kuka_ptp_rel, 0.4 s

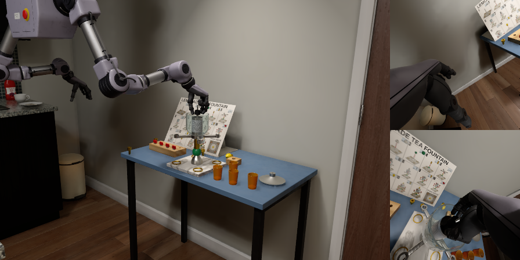R joints 2 24 99 10 -66 22, 493 -431 276, -1 -1 -100, 96 -29 -1, 34, tips 15 22 124, 23 71 126, 5 72 126, -11 40 66, -27 38 59. L joints -27 24 126 12 -60 16, 346 344 269, 0 0 -100, -100 0 0, 96, tips 15 12 123, 26 -105 124, 5 -106 125, -16 -106 122, -40 -102 103. Torso joints 761. Base. Camera -673 -1414 562, 74 63 -24, 65 -76 1

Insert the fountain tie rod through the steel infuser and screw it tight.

R: PTP_REL {A1 5.10, A2 11.39, A3 -7.30, A4 41.93, A5 -2.78, A6 -52.56}
R: GRIP(34.3)
L: PTP_REL {A1 0.00, A2 0.06, A3 0.00, A4 0.02, A5 0.01, A6 0.04}
